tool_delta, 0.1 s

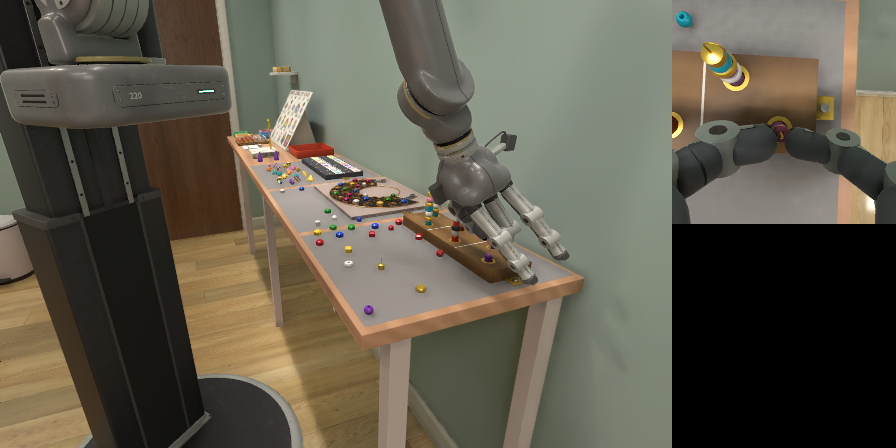R 260 270 603, 44 89 14, 34 -2 -94, 5, tips 0 -17 158, 30 110 168, 0 11 160, -30 111 168. Base. Camera 1138, -1 36 93, 100 3 0

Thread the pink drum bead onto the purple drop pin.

R493500514500500500495t500502498i500500500m500496498r500500500 B500500500
